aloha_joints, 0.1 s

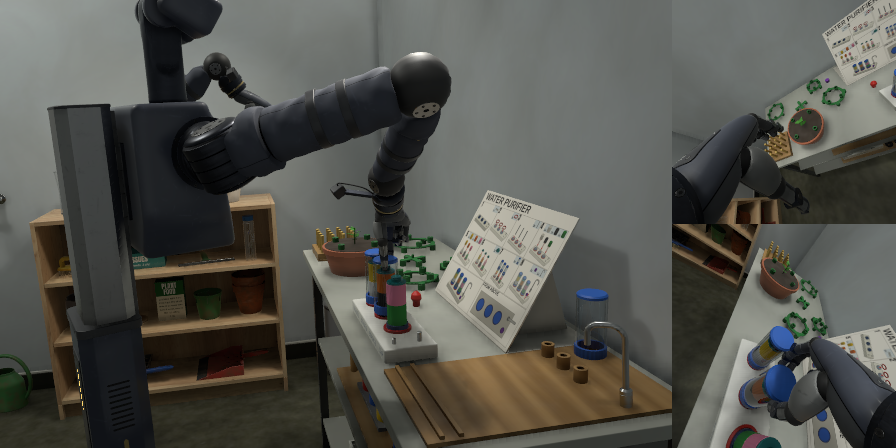R joints 115 42 -136 121 63 -25 44, 465 -109 162, -1 0 -100, 64 77 0, 49, tips 14 14 124, 24 78 125, 6 79 125, -10 43 56, -22 42 51. L joints 93 89 -54 120 96 -90 23, 404 377 427, 0 0 -100, -98 18 0, 96, tips 15 12 123, 21 -106 124, 4 -106 125, -13 -107 122, -28 -104 102. Torso joints 712. Base. Camera -260 -1140 502, 50 85 -20, 86 -51 -5
[1.625, 1.553, -0.936, 2.102, 1.677, -1.565, 0.403, 1.00, 0.015, 0.012, 0.123, 0.021, -0.106, 0.124, 0.004, -0.106, 0.125, -0.013, -0.107, 0.122, -0.028, -0.104, 0.102, 2.008, 0.740, -2.368, 2.113, 1.103, -0.431, 0.765, 0.51, 0.014, 0.014, 0.124, 0.024, 0.078, 0.125, 0.006, 0.079, 0.125, -0.010, 0.043, 0.056, -0.022, 0.042, 0.051, 0.712, 0.000, 0.000, 0.000]

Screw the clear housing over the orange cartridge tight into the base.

[1.622, 1.559, -0.938, 2.103, 1.678, -1.558, 0.399, 1.00, 0.015, 0.012, 0.123, 0.021, -0.106, 0.124, 0.004, -0.106, 0.125, -0.013, -0.107, 0.122, -0.028, -0.104, 0.102, 1.829, 0.782, -2.146, 2.201, 0.820, -0.820, 1.248, 0.36, 0.018, 0.033, 0.121, 0.023, 0.071, 0.124, 0.006, 0.071, 0.123, -0.011, 0.043, 0.056, -0.021, 0.041, 0.052, 0.713, 0.000, 0.000, 0.000]
